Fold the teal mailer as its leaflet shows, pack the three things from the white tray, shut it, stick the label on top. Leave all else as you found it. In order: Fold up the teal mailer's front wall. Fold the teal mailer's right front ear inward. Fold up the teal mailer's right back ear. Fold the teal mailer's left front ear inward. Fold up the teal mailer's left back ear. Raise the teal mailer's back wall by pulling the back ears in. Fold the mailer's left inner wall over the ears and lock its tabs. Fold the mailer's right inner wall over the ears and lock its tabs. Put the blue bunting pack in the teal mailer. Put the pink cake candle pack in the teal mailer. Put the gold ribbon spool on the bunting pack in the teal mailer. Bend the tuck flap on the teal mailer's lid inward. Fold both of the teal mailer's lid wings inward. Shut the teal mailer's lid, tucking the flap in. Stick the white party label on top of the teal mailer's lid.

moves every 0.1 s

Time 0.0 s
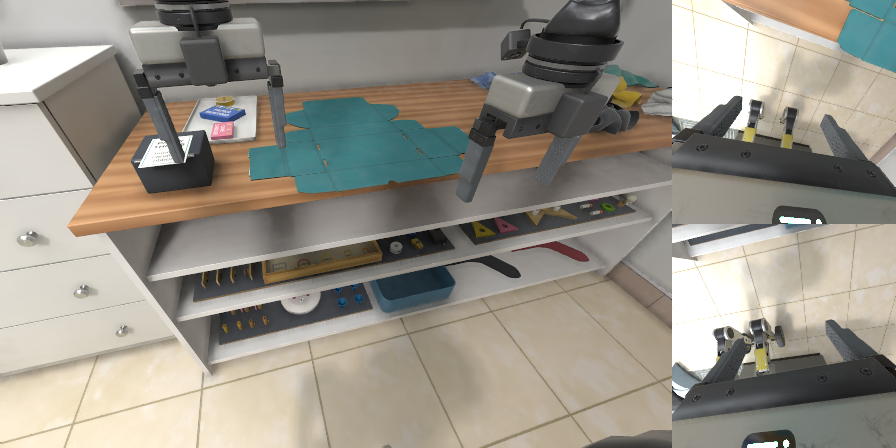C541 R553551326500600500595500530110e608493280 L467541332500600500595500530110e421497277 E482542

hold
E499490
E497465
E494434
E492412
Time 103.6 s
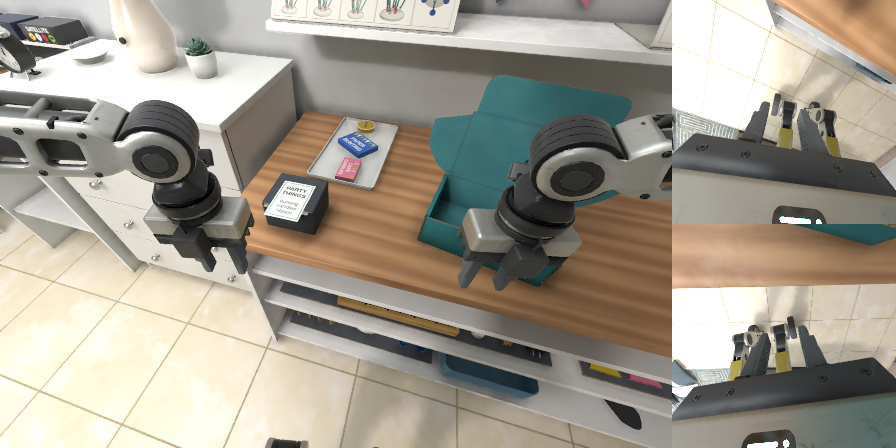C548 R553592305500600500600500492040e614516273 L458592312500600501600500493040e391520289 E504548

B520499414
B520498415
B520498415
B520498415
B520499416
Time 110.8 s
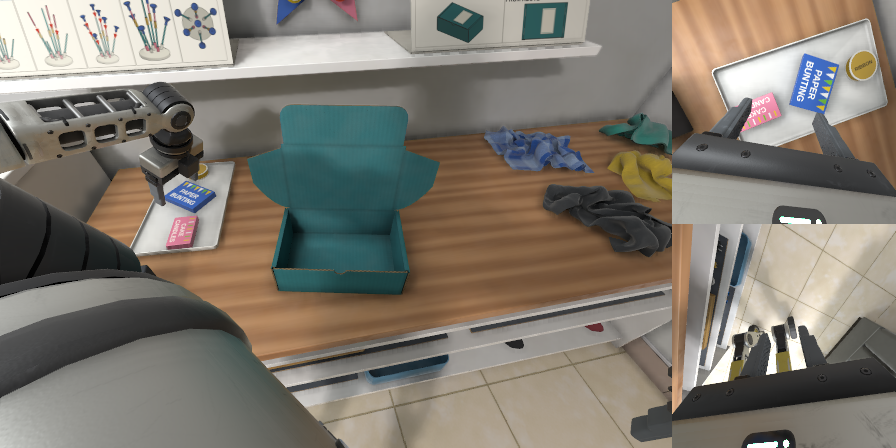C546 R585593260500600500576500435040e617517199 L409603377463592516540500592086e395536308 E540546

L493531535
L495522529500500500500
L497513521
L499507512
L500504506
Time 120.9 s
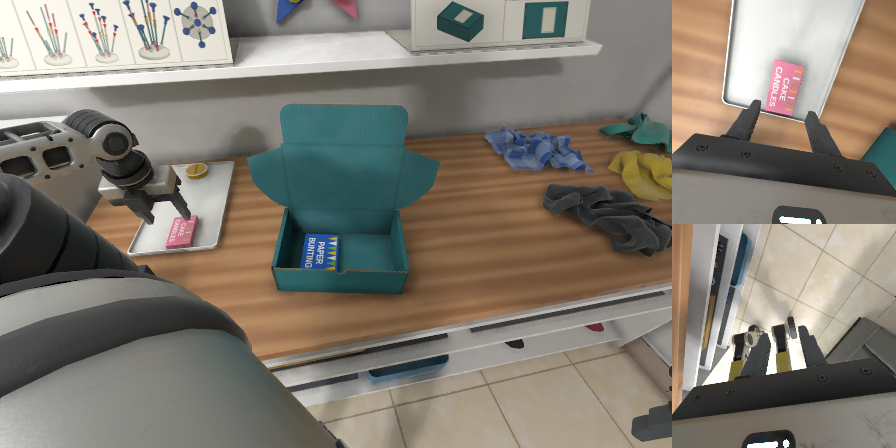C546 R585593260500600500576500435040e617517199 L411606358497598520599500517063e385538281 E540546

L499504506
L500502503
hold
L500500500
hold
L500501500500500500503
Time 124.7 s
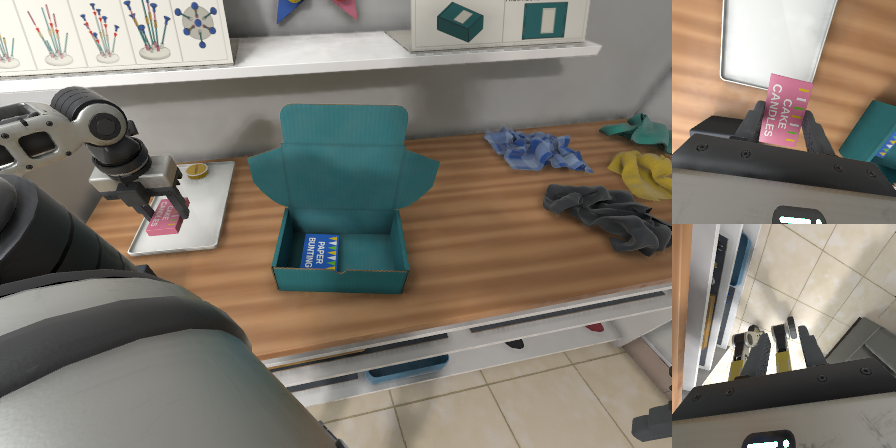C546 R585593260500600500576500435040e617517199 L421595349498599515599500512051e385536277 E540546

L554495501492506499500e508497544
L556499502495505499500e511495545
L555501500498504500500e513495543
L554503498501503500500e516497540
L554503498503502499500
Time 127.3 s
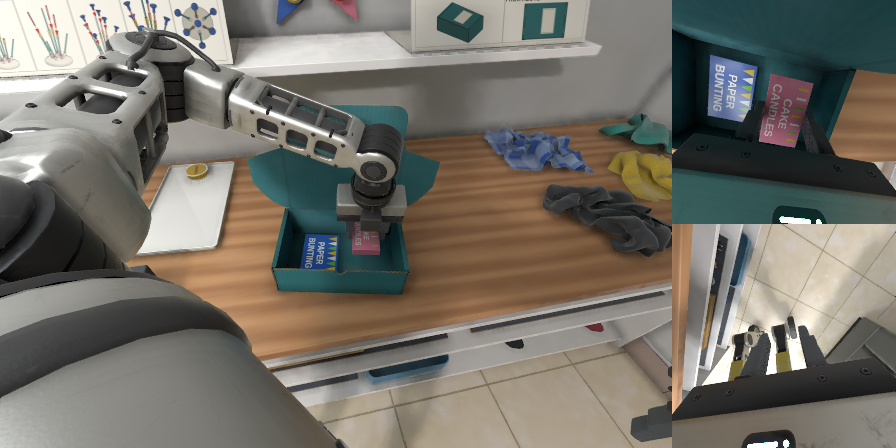C546 R585593260500600500576500435040e617517199 L514608345501598521600500496051e445532342 E540546

L500537499500500500500
L500531500
L500523500
L500516500500500500514
L500508500e504499501
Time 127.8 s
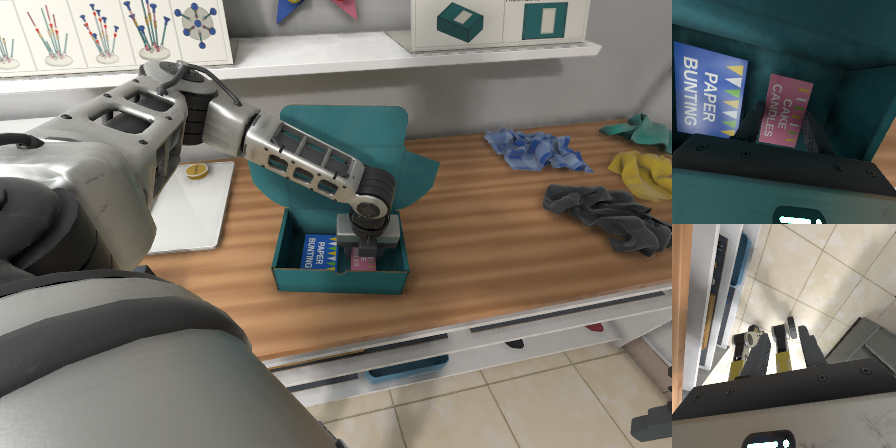C546 R585593260500600500576500435040e617517199 L514623345501598521600500497061e449539342 E540546

Le502496501
hold
hold
hold
hold
hold
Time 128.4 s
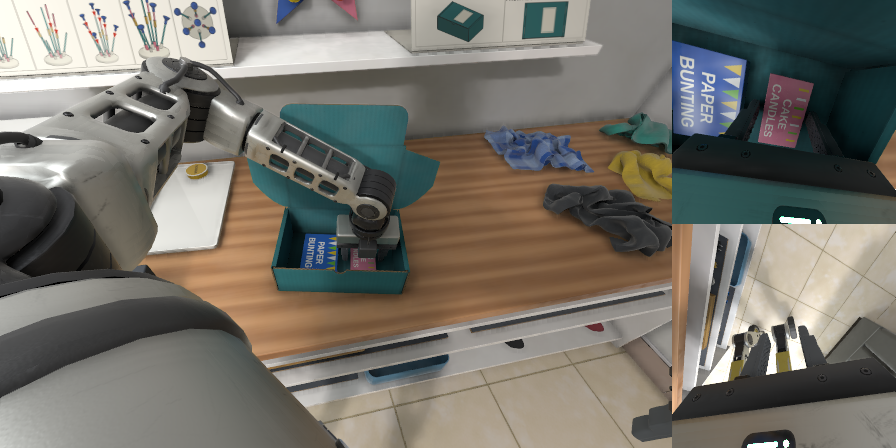C546 R585593260500600500576500435040e617516199 L514623345501598521600500497065e449538343 E540546

L500489500
L500475500
L500461501
L497453500
L486454501500498500500
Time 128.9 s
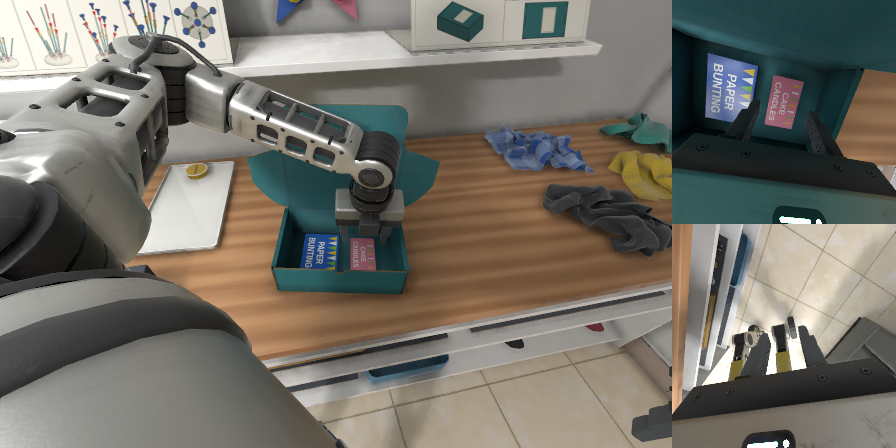C546 R585593260500600500576500435040e617516199 L513605345501598521600500497065e445532342 E540546

L471463502500497500500
L456478502500495500500
L448489502499494501504
L444494503499494501500
L443495503500495500500
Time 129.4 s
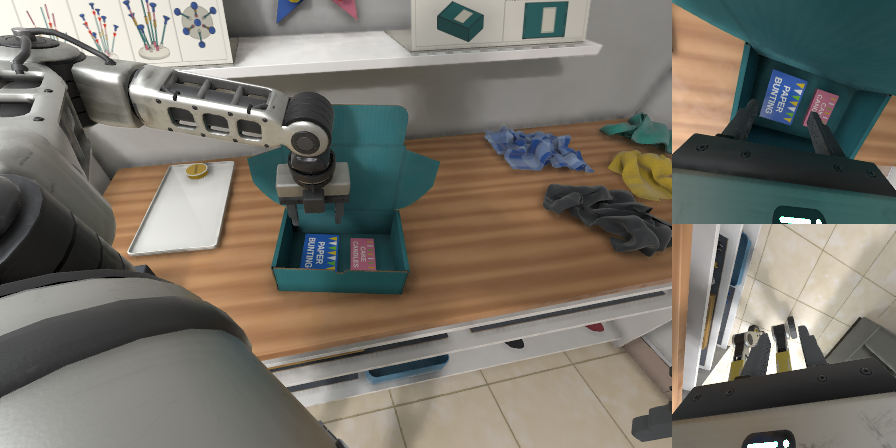C546 R585593260500600500576500435040e617516199 L487596346499598520600500506069e420529333 E540546

L443495503500495500500
L444495503500494501500
L444495503500494501500
L444495503500494500508e465510450
L443495502499494500500e470511449
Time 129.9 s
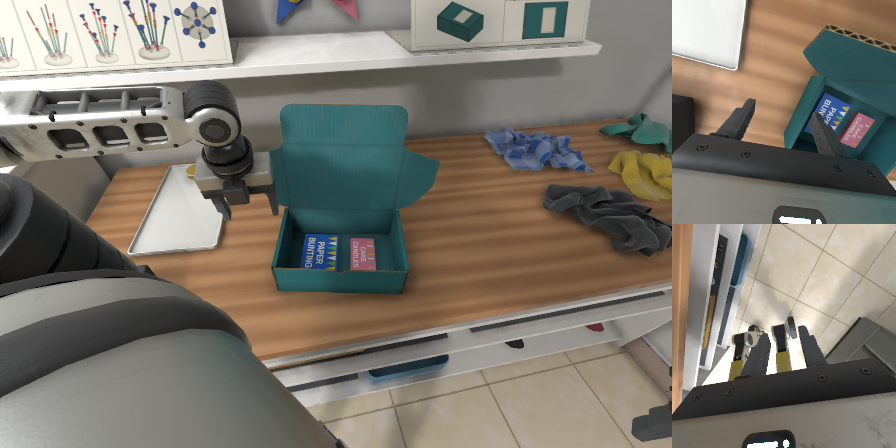C546 R585593260500600500576500435040e617517199 L457593348497598520599499517077e395533308 E540546

L444495503499494500500e476509451
L444496508501493501500e483506457
L445497514503493502500e489506465
L449499524505492503500e494502479
L454502534508491504500e498501492
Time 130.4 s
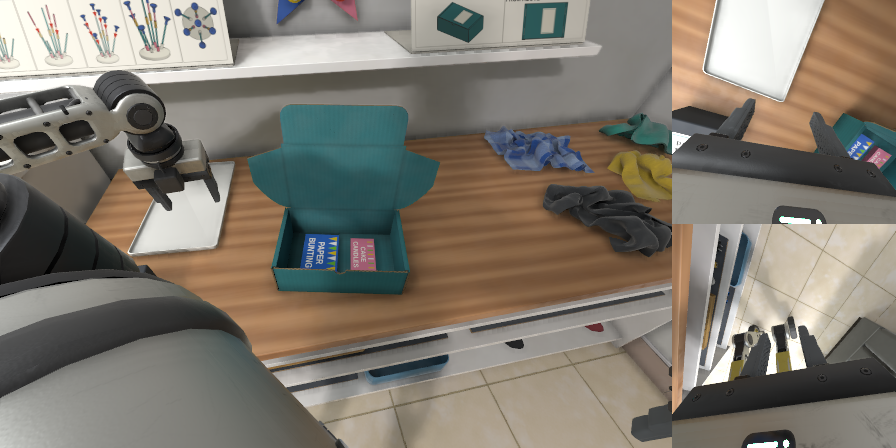C546 R585593260500600500576500435040e617516199 L428592356492597524595500530077e387537287 E540546

L462505543511491505500e501501504
L468506549512491505500e503500513
L472507552513491506500e506498521
L474508553513491506500e508499524
L476511553513492505500
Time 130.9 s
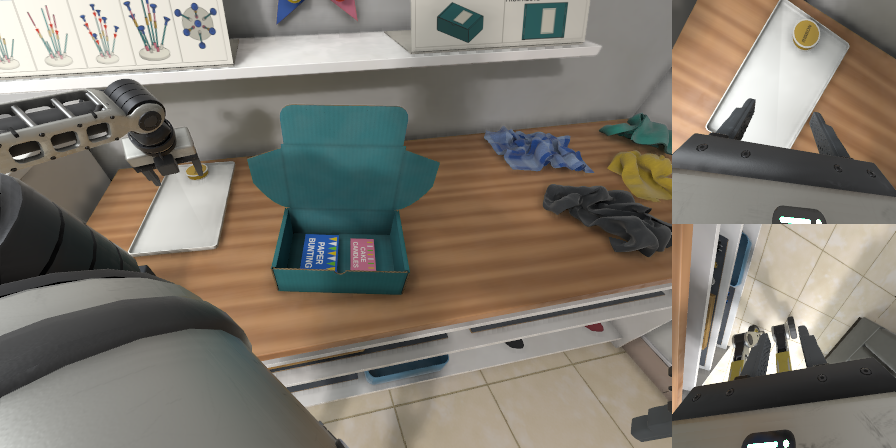C546 R585593260500600500576500435040e617517199 L410596382478588542589501545077e389537295 E540546

L478516551511493505500
L485526547507496503500
L491534543504499501500
L493532542
L494524541501500500500
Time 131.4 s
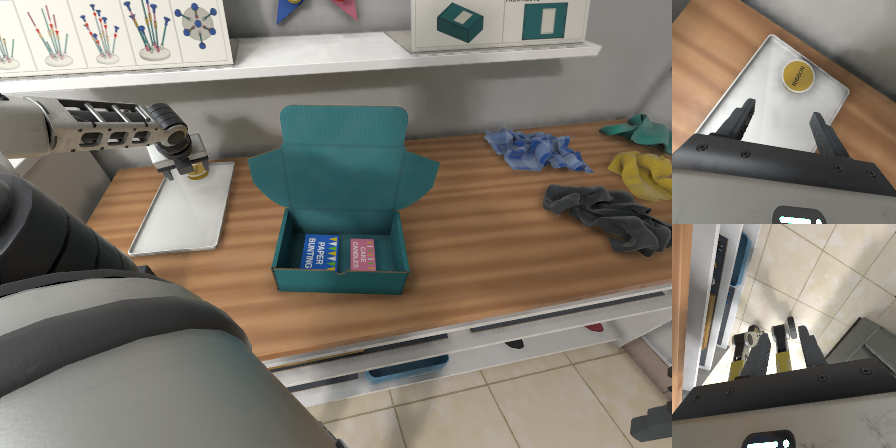C546 R585593260500600500576500435040e617517199 L402611406472583548587500550077e400533315 E540546

L496515534
L498508525e524502523
L500504515e515504513
L501502508e508504506
L501501504
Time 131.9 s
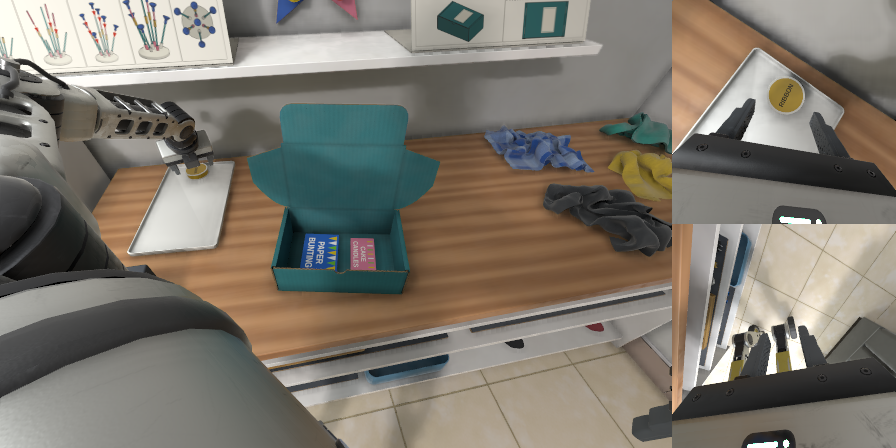C546 R585593260500600500576500435040e617516199 L401613416472583548587500550077e410533326 E540546

hold
hold
hold
hold
L497508507500501500503
L493516514
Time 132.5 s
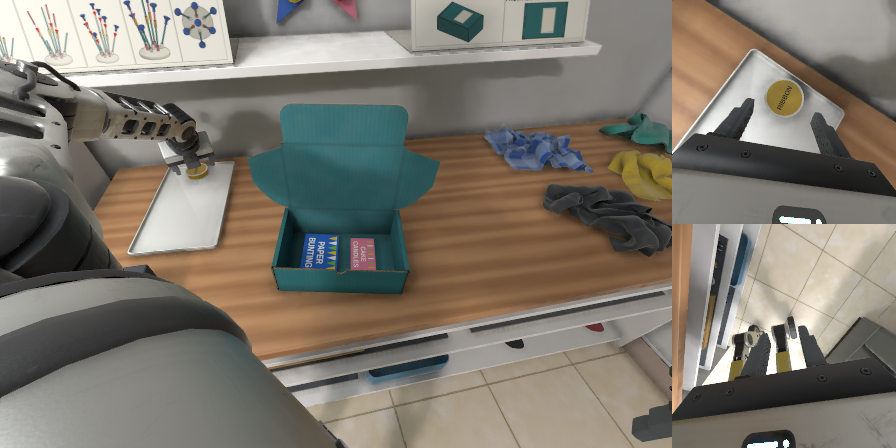C546 R585593260500600500576500435040e617516199 L400616418473583548587500549080e413534328 E540546

L492520516
L494518513
L497511507
hold
L499500500
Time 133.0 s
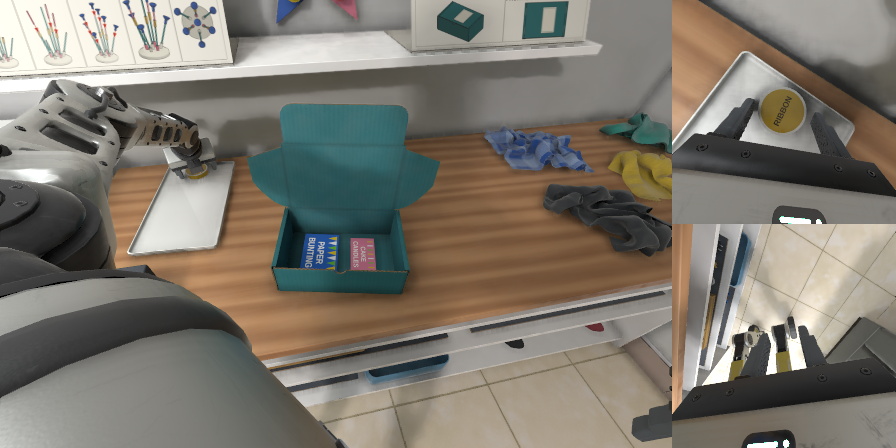C546 R585593260500600500576500435040e617516199 L398622423473583549587500549080e422542333 E540546

L499500500500501500497
L500500500500500500496
L500500500500500500500
L500500500500500500497
hold
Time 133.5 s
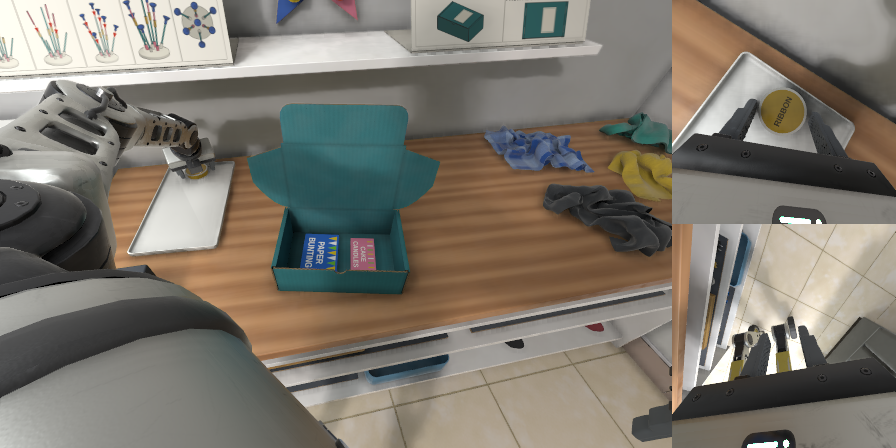C546 R585593260500600500576500435040e617516199 L398622423473583549587500549073e422542333 E540546

L500500500500500500497
hold
L500500500500500500497
hold
L500500500500500500497
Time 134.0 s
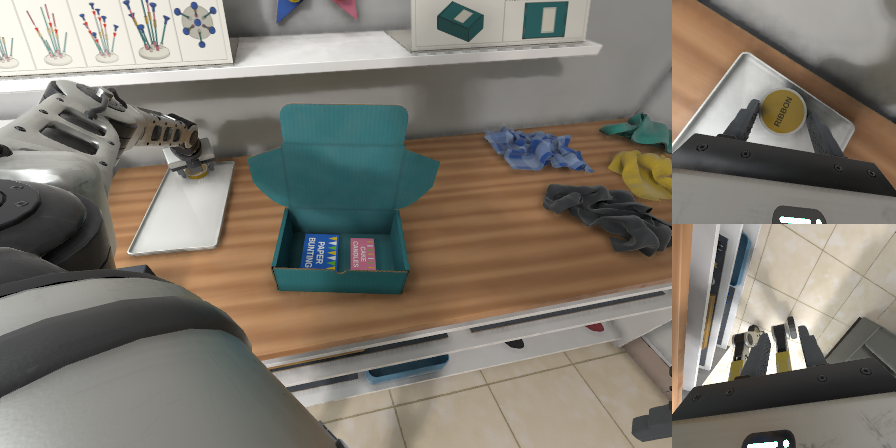C546 R585593260500600500576500435040e617516199 L398622423473583549587500549064e422542333 E540546

hold
L500500500500500500497
hold
hold
L500499499
L502492495
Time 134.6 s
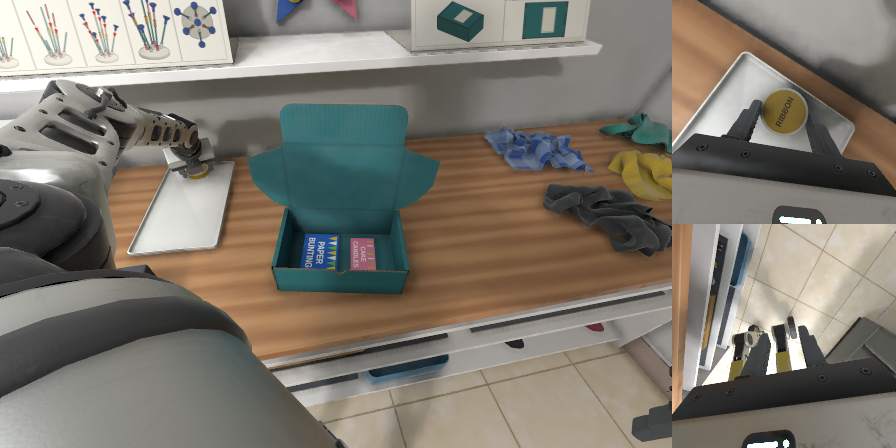C546 R585593260500600500576500435040e617516199 L398622422473583549587500549062e422542333 E540546

L505484489
L508479482
L509478474
L509480464
L510480456
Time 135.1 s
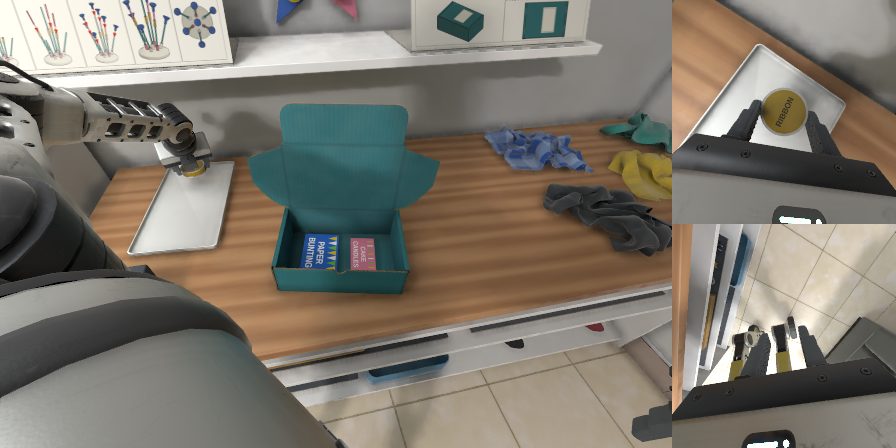C546 R585593260500600500576500435040e617516199 L402612410473583549587500549062e405533321 E540546

L509474455e465497457
L509467459e472497460
L512469459497502499500
L515474456493504498500
L521482453490506496500
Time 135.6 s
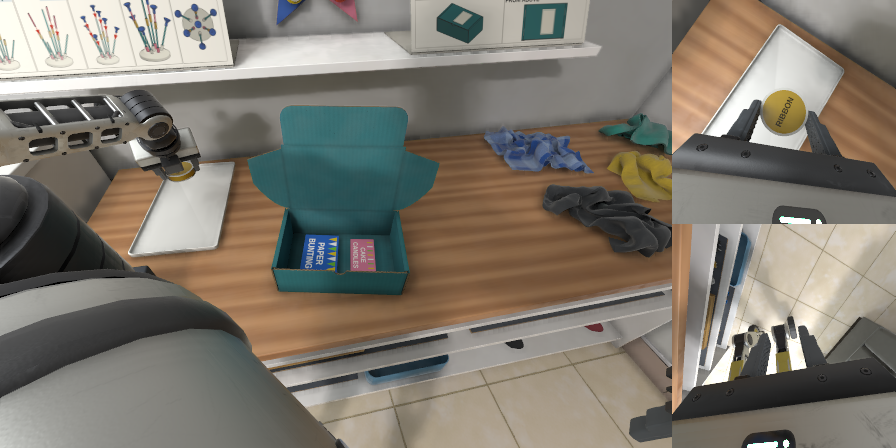C546 R585594260500600500576500435040e617517199 L408597387475585546588500547062e390533299 E540546

L525490450488508495500
L527493449486509495500
L528494450486509495500e494500481
L532495453488510495500e496501485
L537495457491510496500e498500491
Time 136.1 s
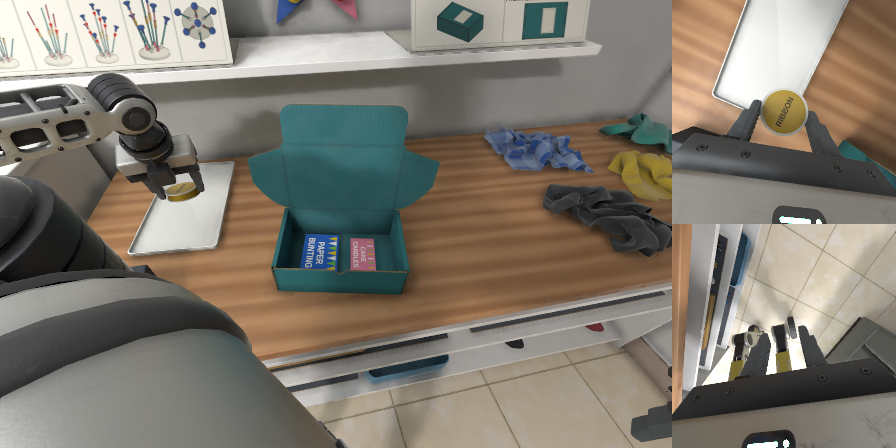C546 R585593260500600500576500435040e617517199 L423592361489595530595500532062e386532287 E540546

L543497464494509497500e500498501
L548500473498509498500e503499512
L552502483503509500500e507499524
L554503491507508501500e513501535
L555504495508508501500
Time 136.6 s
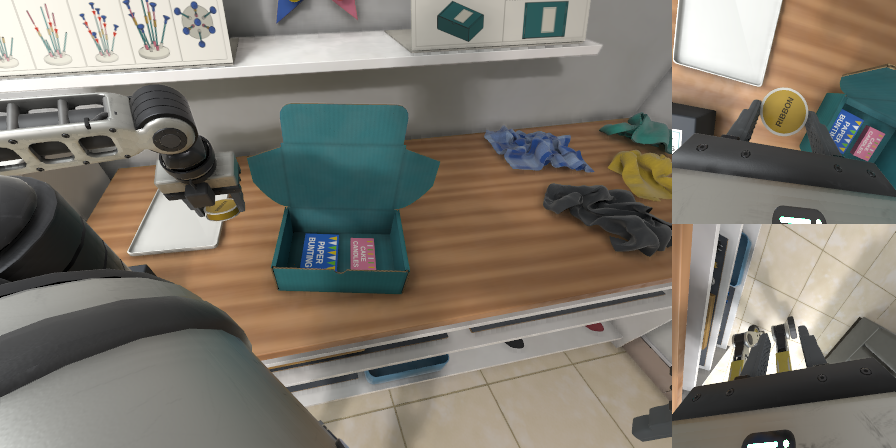C546 R585593260500600500576500435040e617516199 L449592348495594533599499517062e389532296 E540546

L554504496509508500500
L554505496509507500500
L554504496509507501500
L554503497509507501500
L551503497509507501500
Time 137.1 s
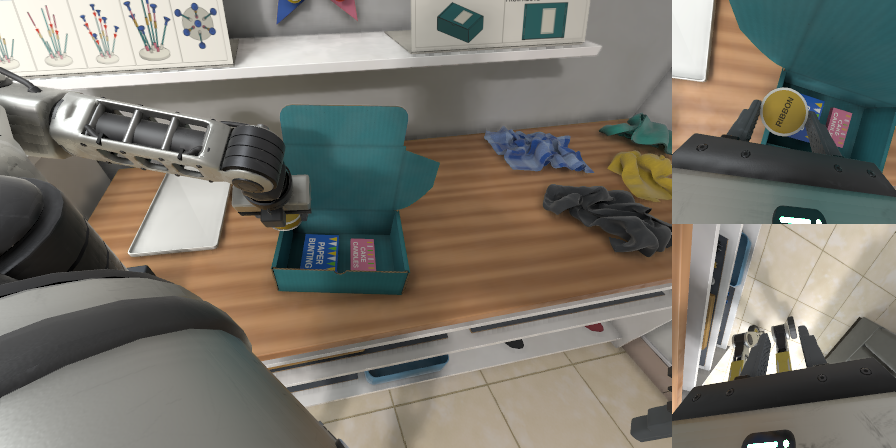C546 R585593260500600500576500435040e617517199 L478594346499587549600499503062e408532324 E540546

L539503497507505500500
L525502498504504500500
L514500499503502500500
L508500500
L503500500500501500500
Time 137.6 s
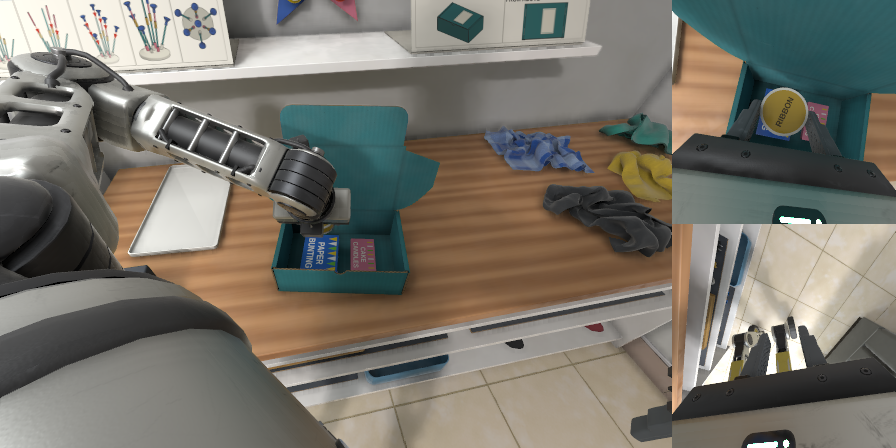C546 R585593260500600500576500435040e617517199 L491595345501583556600500497062e423534334 E540546

hold
hold
hold
L500510500
L500522500
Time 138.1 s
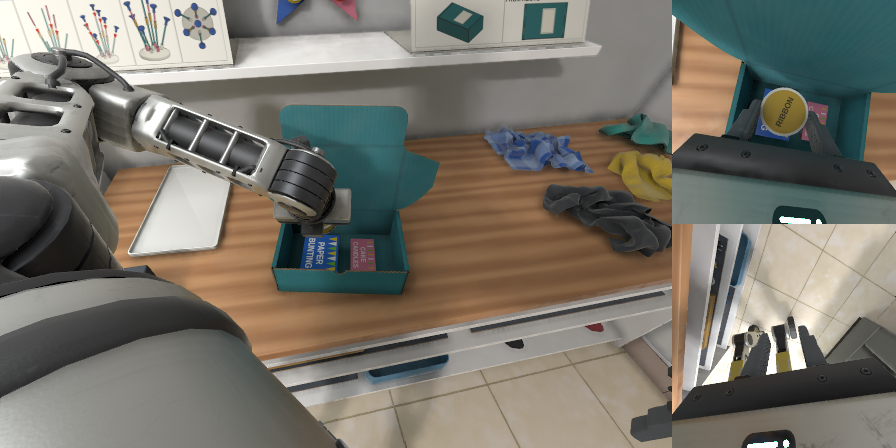C546 R585593260500600500576500435040e617517199 L491596345502583556600500496062e423534334 E540546

L501533501
L500538501500501500500e510509504
L500537500
L500530500
L500523500
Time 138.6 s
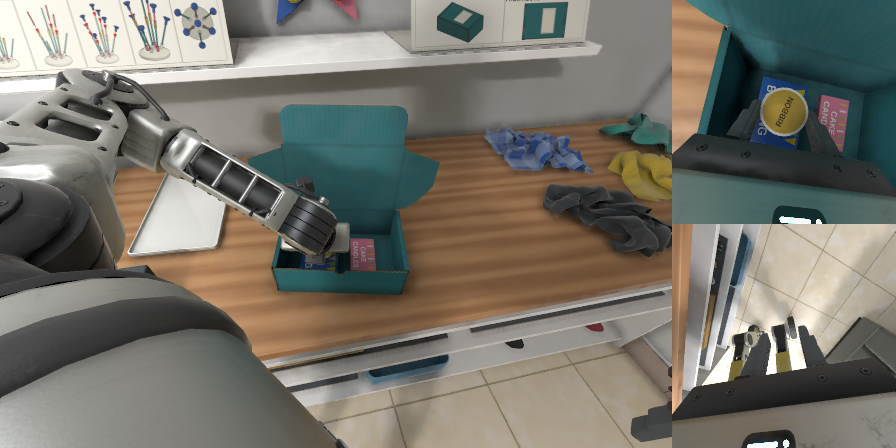C546 R585593260500600500576500435040e617517199 L492614346502583556600500496062e428540336 E540546

L500516500500500500517
L500508499
hold
hold
hold
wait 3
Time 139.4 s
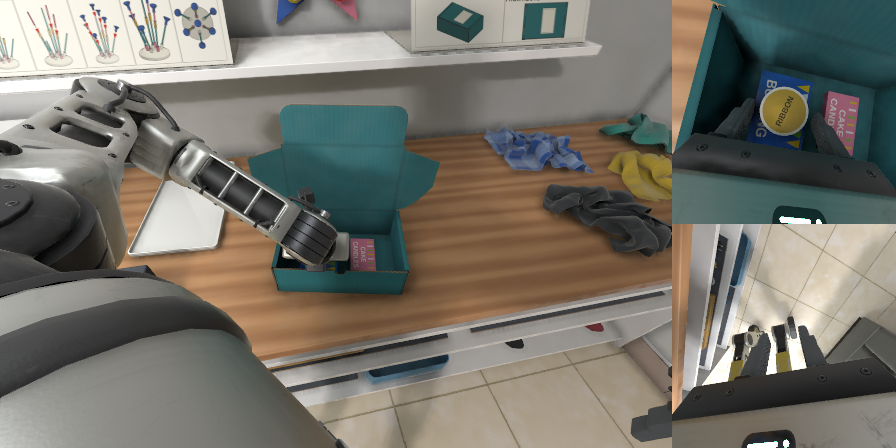C546 R585593260500600500576500435040e617517199 L492619346502583556600500496079e429542337 E540546

L500490500
L500478500
L500465500
L501457499499501500497
L506463494496505502500
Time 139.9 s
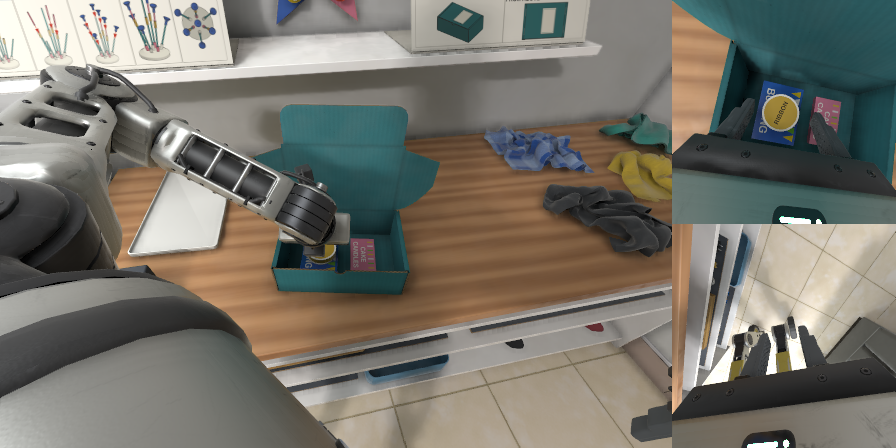C546 R585593260500600500576500435040e617517199 L492605345503583555600500495076e424537335 E540546

L512475488492510504497
L516487484489513504500e508490504
L517493482488513504497e511491506
L516496482488513505500
L516496483488513505497
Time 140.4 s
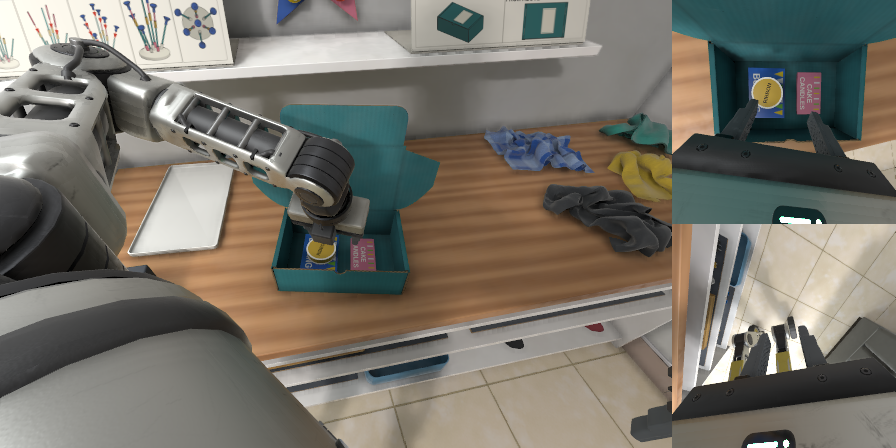C546 R585593260500600500576500435040e617517199 L499597337506593537596505473070e428532337 E540546

L516496483488513504500
L516496482488513504497
L515495482488513505500
L515495483489513505497
L514496483489513504500
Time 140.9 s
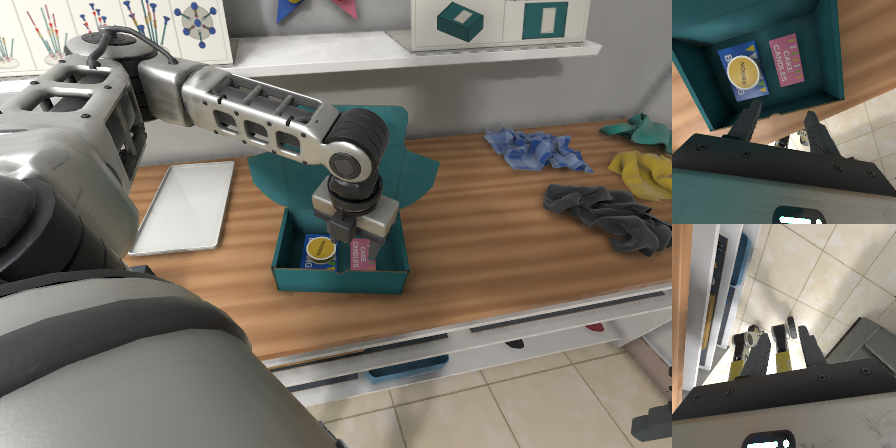C546 R585593260500600500576500435040e617516199 L508594327504599514586504449061e437530341 E540546

L513496484489512504497
L510496488492509503500
L507497492495506502497e510496502
L504499495497503501500e507496501
L502500497498502501497
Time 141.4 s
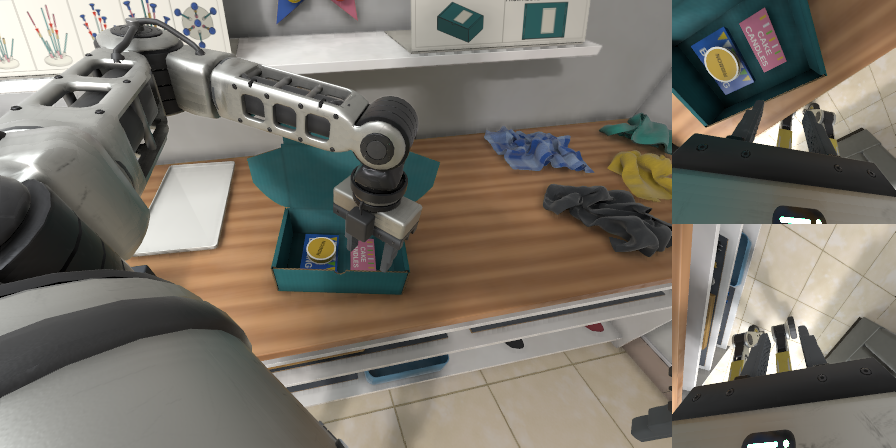C546 R585593260500600500576500435040e617516199 L513592322500600501577500436055e444529342 E540546

hold
L500499501500500500497
hold
L500500500500500500497
hold
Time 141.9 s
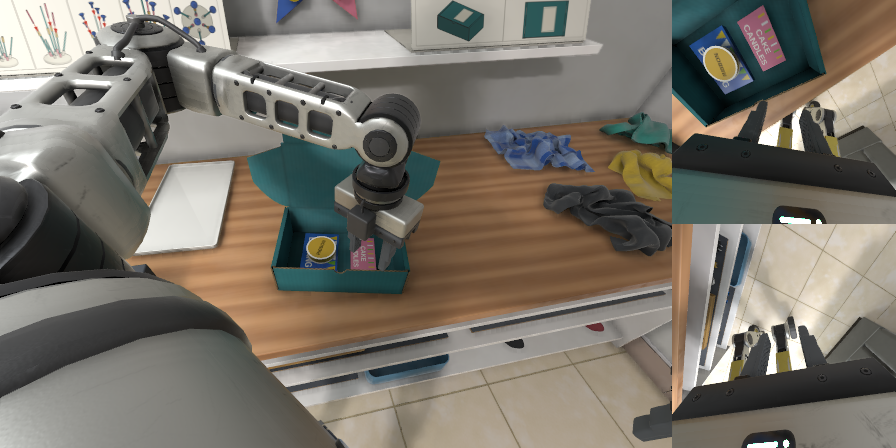C546 R585593260500600500576500435040e617516199 L513592321500600500577500436046e445528342 E540546

R500498500e500498500 L500499500500500500497e499498500
R500492500e500492500 L500492500e499492500
R500484500e500486500 L500483500500500500497e499486500
R500477500e500481499 L500477500e499481500
R500478500e500480499 L500479500500500500497e499480500
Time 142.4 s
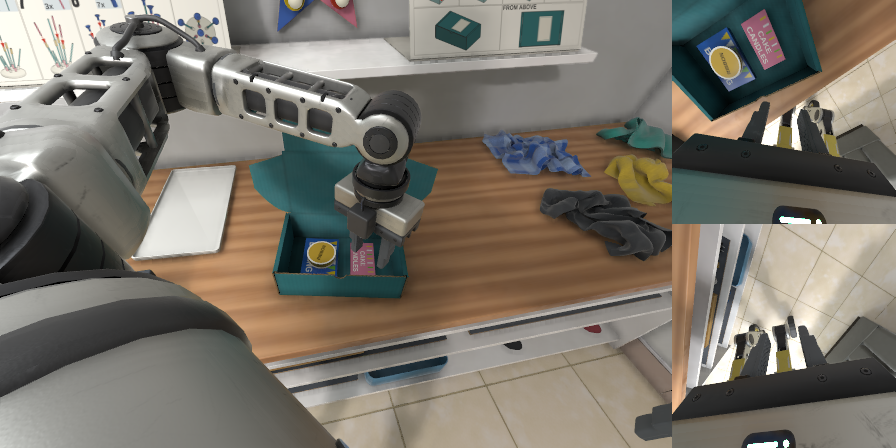C546 R585591260500600500576500435040e617516198 L513591321500600500577500436040e444528342 E540546

R500481500e500481500 L500481500e499481500
R500482500e500481500 L500482500500500500497e500481500
R500483500e500482501 L500483500e500482500
R500489500e501485502 L500489500e500485500
hold
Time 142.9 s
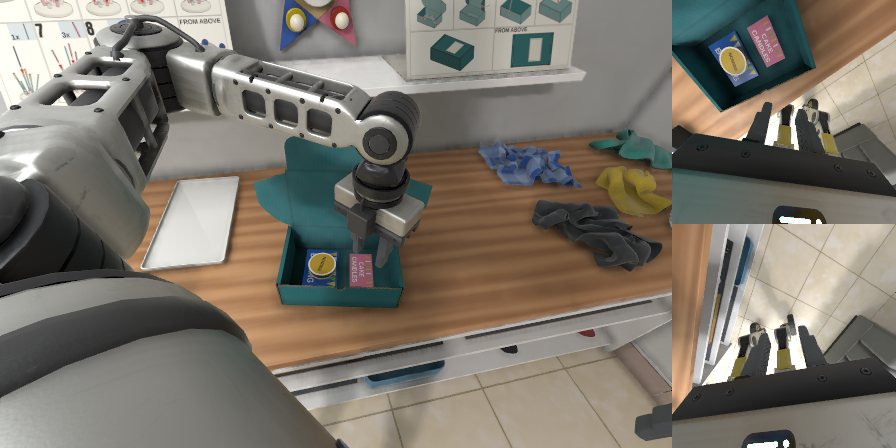C546 R585593260500600500576500435040e617517199 L513592321500600500577500436034e444529342 E540546

hold
hold
hold
hold
B500500503
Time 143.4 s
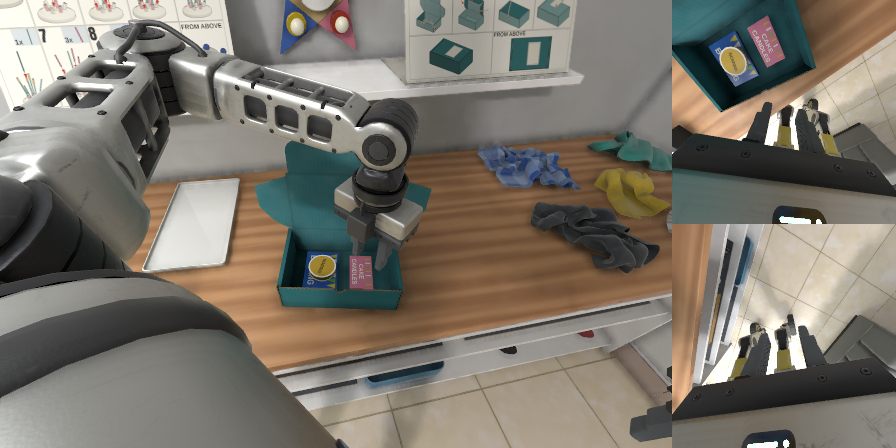C546 R585594260500600500576500435040e617517199 L513593321500600500577500436034e445529342 E540546

B499500513
B499500527
B499500541
R499500501 L499500500 B499500553
B498500562
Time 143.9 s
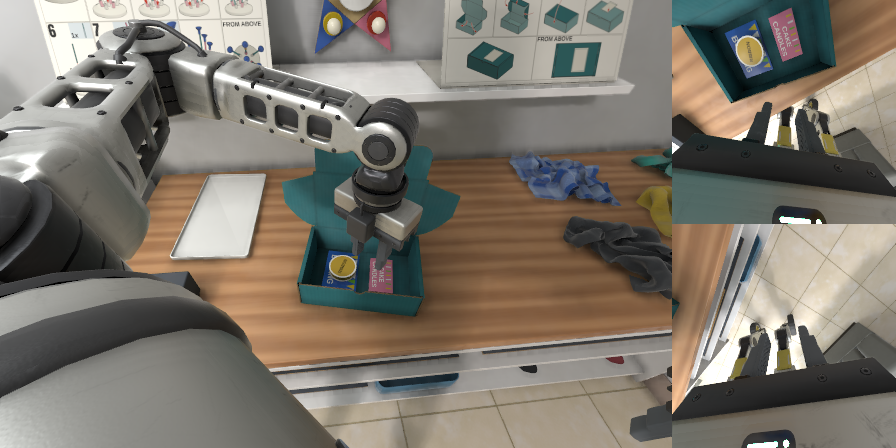C546 R585594260500600500576500435040e617517199 L513593321500600500577500436034e444529342 E540546

L499500500 B498500568
B497500572
R500500501 B497500574
B498500572
B498500566
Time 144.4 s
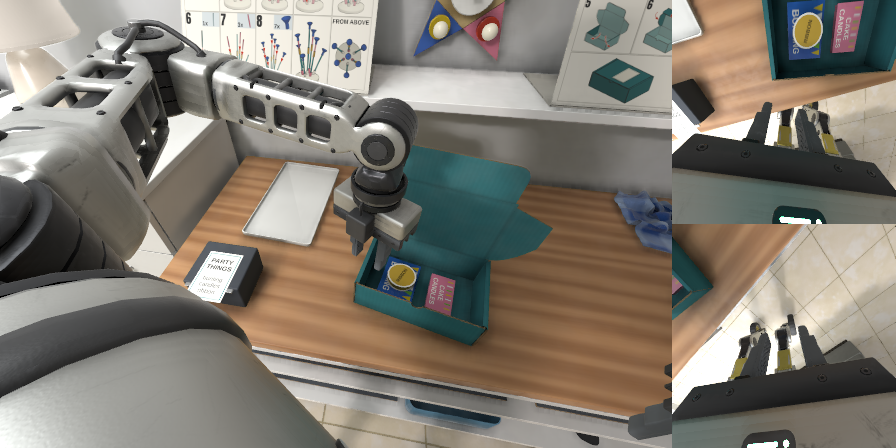C546 R585594260500600500576500435040e617517199 L513593321500600500577500436034e444529342 E540546

B498499558
R500500499 B498499548
B499500536
R501500499 B500500522
L501500500
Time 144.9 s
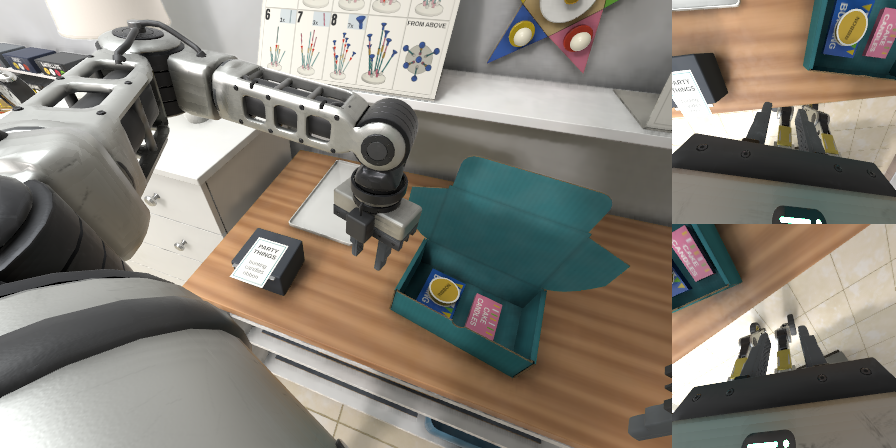C546 R585594260500600500576500435040e617517199 L513593321500600500577500436034e444529342 E540546

R501500499
hold
hold
L500500501
hold
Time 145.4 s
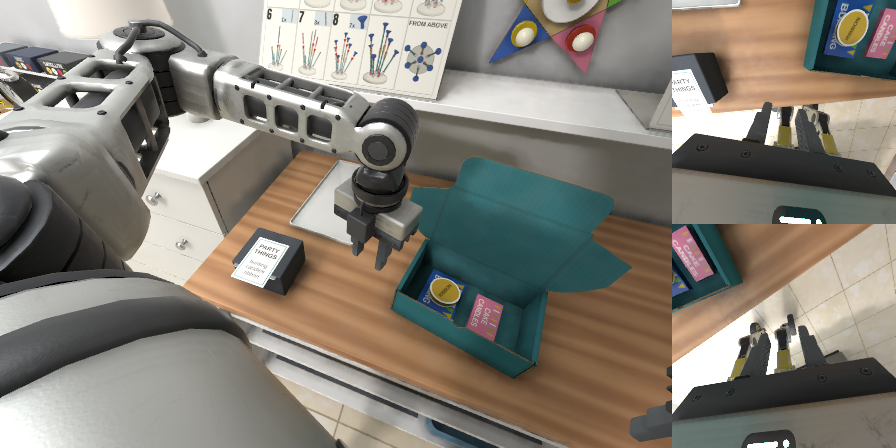C546 R585594260500600500576500435040e617517199 L513593321500600500577500436034e445529342 E540546

hold
R500500501
R502499504502497500500 L502498503500503499500
R504498508504493501500 L505495507500507497496
R507497513506489501500 L509491511501511495500
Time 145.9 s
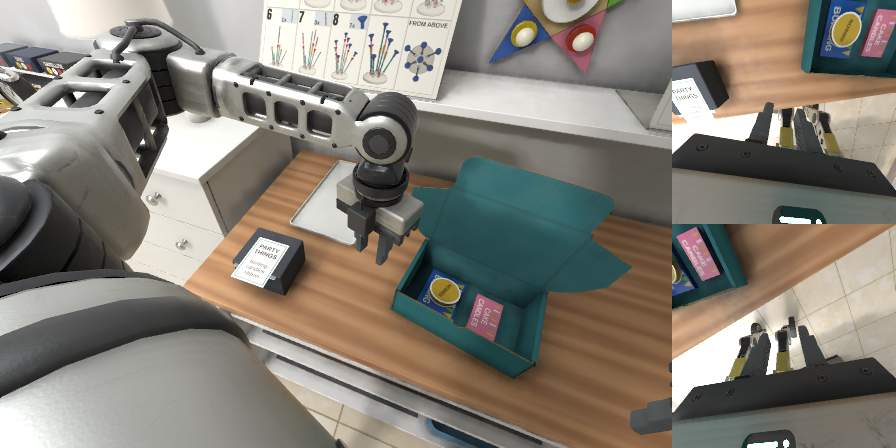C546 R586593262499600504580503441040e617518198 L514592323503600500572498430030e444529342 E540546

R509495518508486501495 L512489514501514494500
R510494520509484501500 L513488516501515493500
R511495520509484502504 L513488516501516493492
R510495520509484502500 L514487516501516493500
R510495520509484501496 L514487516501516493500
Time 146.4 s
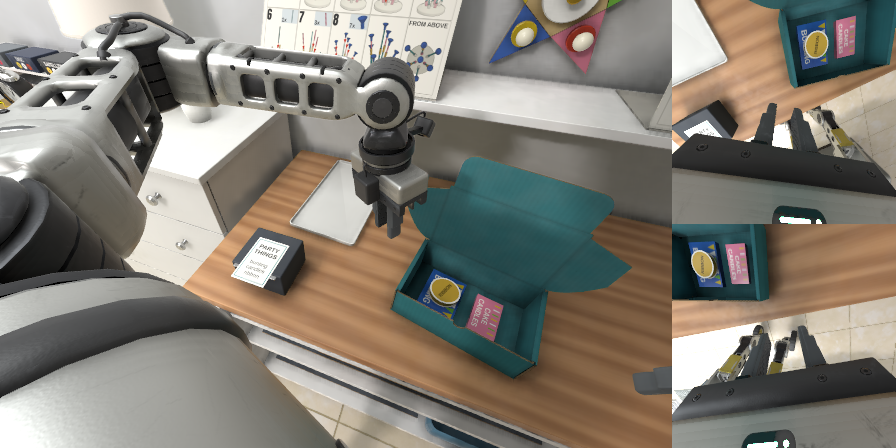C546 R592590273493598519594513468039e617520196 L522585332515599499548492413022e442528342 E540546

R510494520509484501500 L514487516501517493500
R510494520509484502503 L513488515501517493493
R509495519509483502500 L513488515502516493500
R509495519509483501500e500501504 L513488515502516493500
R509494520509484501497e500501505 L514487516501517493500
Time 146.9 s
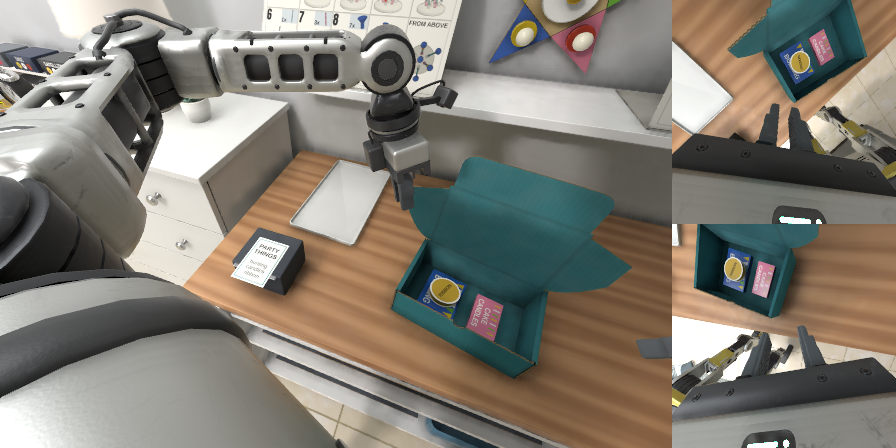C546 R597587284482593531598518501038e618522196 L529578340527596495518490402015e442528342 E540546

R510493520509484501500 L513487516501517493494e505498501
R509494519509484502500 L513487515501516493500e505497501
R509494519510484502500 L513487514501516493492e505498501
R509495518509483501500 L513488514501517493500e507499501
R509494519509483501500 L514487516501517493500e511501502
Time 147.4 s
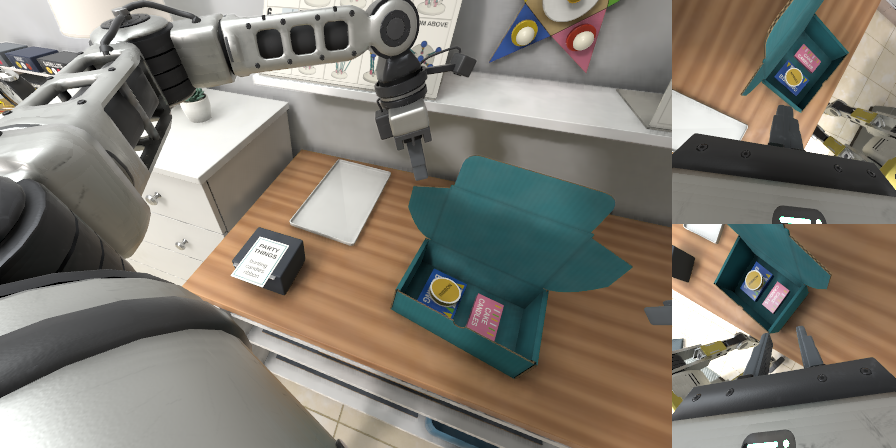C546 R602583294469587539592519533035e618525201 L536570348537592486485491402000e445526342 E540546

R509494519509484501500 L515490517501516493500e512502502
R509494518509484501500 L517495519501516493500
R509495518509483501500 L521501523501516493500
R509495519510483502500 L525506526501517493500
R508498521510484502500 L530508526502517493500
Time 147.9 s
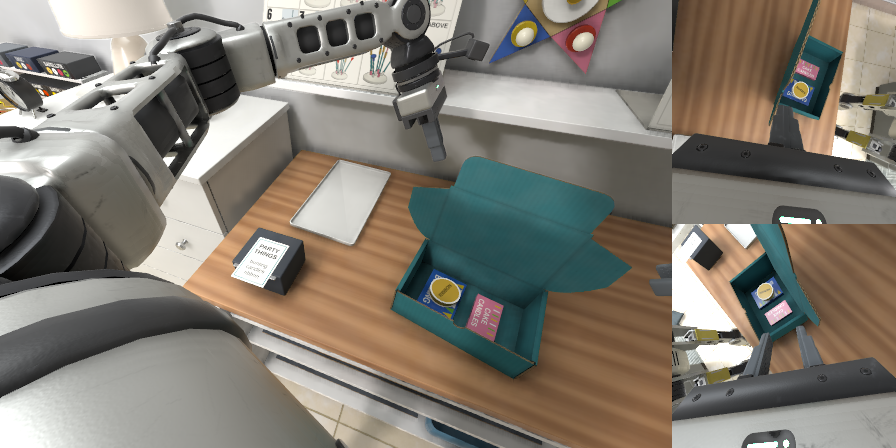C546 R607581304453578541577513563035e617531210 L547570360542587474455496411000e457530344 E540546

R508501523509484501500 L534508521502515493500
R507505526509484501500 L537505503501509495500
R506507526508485501500 L538502486501504498500
R504506520506489500500 L530499482e521498495
R503504513504493500500 L519499487e512495497
